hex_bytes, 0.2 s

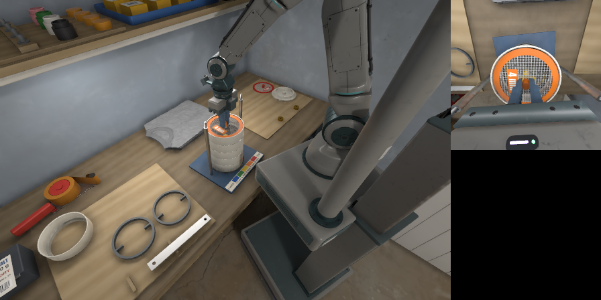R -18 506 624, 1 100 -1, 61 0 79, 15. Base. Camera 736, -2 73 69, 100 3 0

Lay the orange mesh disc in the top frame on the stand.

8057FC844800800800FEF800800800
